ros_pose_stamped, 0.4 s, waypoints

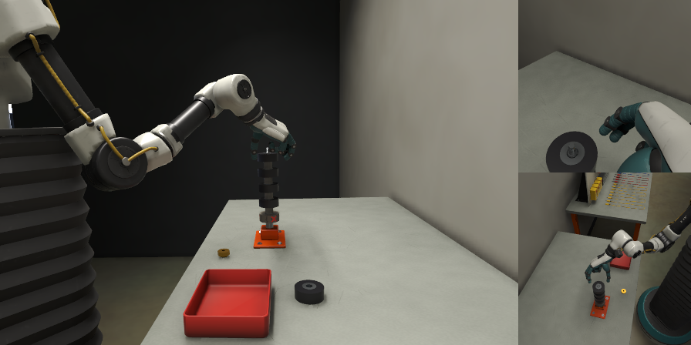R 564 -278 258, 31 40 -86, 79 -61 0, 73, tips 14 3 125, 24 90 126, 6 91 126, -10 40 66, -21 39 59. Base. Camera -146 -886 344, 73 67 -14, 67 -74 -3
pose: {position: {x: 0.5638, y: -0.2776, z: 0.2578}, orientation: {x: -0.867, y: -0.424, z: -0.233, w: 0.115}}
gripper: {position: 0.0731}
thumb: {thumb_x: 0.0145, thumb_y: 0.0026, thumb_z: 0.1246}
index: {index_x: 0.0239, index_y: 0.0902, index_z: 0.1257}
middle: {middle_x: 0.0060, middle_y: 0.0912, middle_z: 0.1257}
ring: {ring_x: -0.0101, ring_y: 0.0405, ring_z: 0.0657}
little: {little_x: -0.0214, little_y: 0.0389, little_z: 0.0594}
base: {forward: 0.0000, left: 0.0000, turn_left: 0.000}

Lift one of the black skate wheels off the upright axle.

pose: {position: {x: 0.5849, y: -0.2511, z: 0.2557}, orientation: {x: -0.868, y: -0.425, z: -0.233, w: 0.112}}
thumb: {thumb_x: 0.0145, thumb_y: 0.0027, thumb_z: 0.1247}
index: {index_x: 0.0239, index_y: 0.0904, index_z: 0.1257}
middle: {middle_x: 0.0060, middle_y: 0.0913, middle_z: 0.1257}
ring: {ring_x: -0.0101, ring_y: 0.0405, ring_z: 0.0658}
little: {little_x: -0.0207, little_y: 0.0391, little_z: 0.0589}
base: {forward: 0.0002, left: 0.0000, turn_left: 0.000}
